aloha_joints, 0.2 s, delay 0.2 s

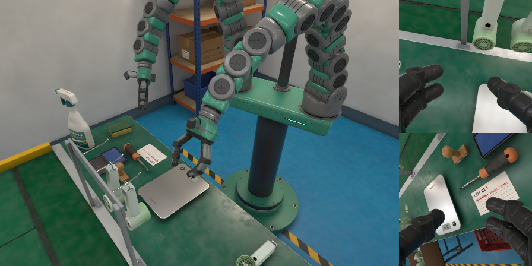R joints 41 6 -1 31 68 15 42, 566 -382 201, 59 35 -73, -48 -58 -66, 44, tips 0 -31 145, 12 30 147, -12 30 147. L joints -30 10 11 23 107 -8 -23, 789 -1 237, 71 -7 -70, -11 -99 -1, 47, tips 0 33 145, 12 -32 147, -12 -32 147. Camera 1198 333 756, -66 -45 -61, -56 83 -1
[-0.531, 0.181, 0.190, 0.400, 1.866, -0.134, -0.409, 0.38, 0.000, 0.033, 0.145, 0.012, -0.032, 0.147, -0.012, -0.032, 0.147, 0.710, 0.100, -0.009, 0.542, 1.178, 0.264, 0.726, 0.35, 0.000, -0.031, 0.145, 0.012, 0.030, 0.147, -0.012, 0.030, 0.147]

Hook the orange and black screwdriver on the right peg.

[-0.627, 0.175, 0.330, 0.337, 2.109, -0.237, -0.853, 0.37, 0.000, 0.032, 0.145, 0.012, -0.032, 0.147, -0.012, -0.032, 0.147, 0.619, 0.119, -0.195, 0.512, 1.301, 0.251, 1.351, 0.35, 0.000, -0.031, 0.146, 0.012, 0.030, 0.147, -0.012, 0.030, 0.147]
